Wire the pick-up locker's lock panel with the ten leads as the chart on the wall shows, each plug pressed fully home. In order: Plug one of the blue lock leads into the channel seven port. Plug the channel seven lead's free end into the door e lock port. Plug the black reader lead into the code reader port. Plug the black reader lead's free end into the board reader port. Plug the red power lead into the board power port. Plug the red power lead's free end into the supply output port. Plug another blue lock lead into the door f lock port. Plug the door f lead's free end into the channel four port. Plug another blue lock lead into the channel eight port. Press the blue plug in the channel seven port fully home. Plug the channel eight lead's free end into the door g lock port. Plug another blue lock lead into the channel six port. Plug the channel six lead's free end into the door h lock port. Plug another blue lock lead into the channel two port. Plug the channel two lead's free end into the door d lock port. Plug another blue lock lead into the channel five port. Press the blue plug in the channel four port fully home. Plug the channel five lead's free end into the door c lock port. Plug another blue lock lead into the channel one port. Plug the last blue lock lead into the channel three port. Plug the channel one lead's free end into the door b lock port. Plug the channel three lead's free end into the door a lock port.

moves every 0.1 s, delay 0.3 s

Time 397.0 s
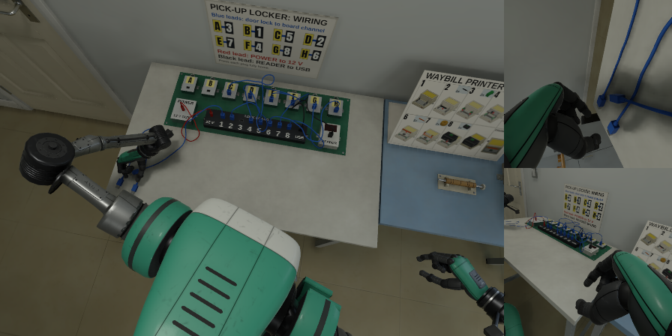C571 R615712251446583515485473595012t515528624i515566626m506544574r490540566l479539560e586691168 L388752326478571433595500469017t515476624i515431625m506457574r490460566l478461559e380657309

hold
L500501500
L499507497499500501500
L499514494
L499518492
L499517492
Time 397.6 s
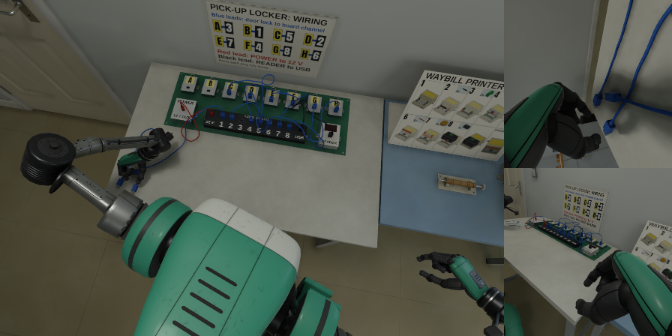C571 R615712251446583515485473595012t515528624i515566626m506544574r490540566l479539560e586691168 L388753326478571433595500469017t515476624i515431625m506457574r490460566l478461559e380658309

L499514494
L499510496
L499505497
hold
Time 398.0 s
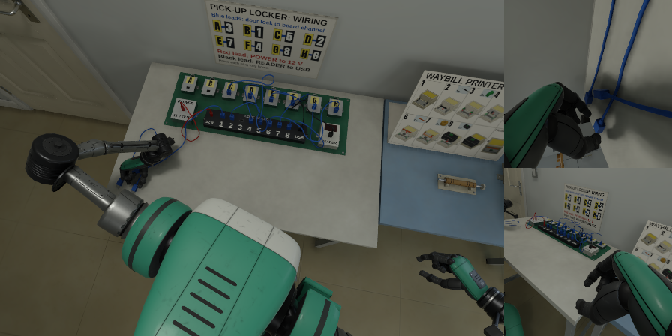C571 R615712251446583515485473595012t515528624i515566626m506544574r490540566l479539560e586691168 L388760323478570432595500469017t515476624i515431625m506457574r490460566l478461559e379664311

hold
L500500500
Lt501498500i500502500
Lt501496500i500504500
